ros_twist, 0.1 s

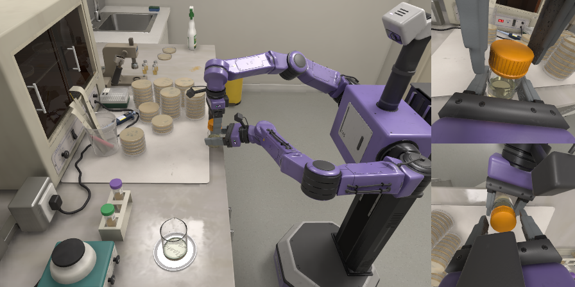R 630 -72 1023, 0 0 -100, -19 98 0, 70. L 644 -76 963, 93 -25 -26, -26 -97 0, 60. Camera 677 847 1655, -5 -78 -62, -100 3 3

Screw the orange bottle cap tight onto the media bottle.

right_twist: {linear: {x: -0.004, y: 0.008, z: 0.000}, angular: {x: -0.01, y: -0.01, z: 1.85}}
right_gripper: {position: 0.070}
left_twist: {linear: {x: 0.000, y: 0.000, z: 0.000}, angular: {x: 0.00, y: 0.00, z: 0.00}}
left_gripper: {position: 0.050}
